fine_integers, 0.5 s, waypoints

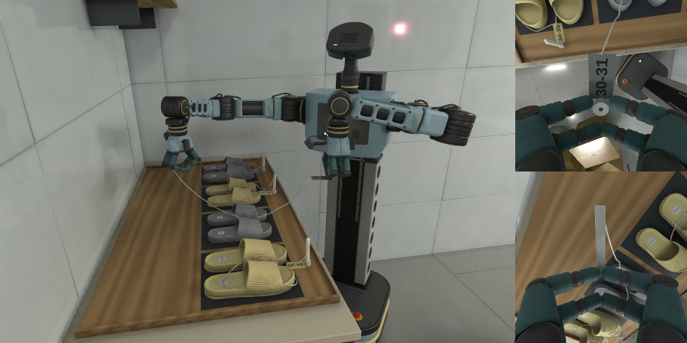R 560 -399 185, 1 0 -100, -96 29 -1, 0, tips 19 -8 109, 19 8 109, -19 6 108, -19 -6 108. L 446 85 207, 1 0 -100, -85 -52 -1, 17, tips 19 16 109, 19 -17 109, -19 -6 107, -19 6 107. Base. Camera 1342 363 599, -80 -48 -37, -51 86 -3
56008,-39937,18548,-18658,25200,-52,35,1862,-819,10905,1857,836,10924,-1857,636,10793,-1857,-640,10791,44641,8531,20727,-27394,15308,-79,1658,1858,1606,10927,1857,-1672,10899,-1857,-606,10728,-1857,613,10742,0,0,0

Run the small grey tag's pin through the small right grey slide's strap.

46295,-29906,23241,-21976,22413,-13,0,1864,-526,10722,1857,353,10616,-1857,391,10624,-1857,-396,10623,41769,18148,22085,-27822,14607,19,168,1858,1155,10614,1857,-901,10410,-1857,-283,10478,-1857,288,10492,3,-1,2
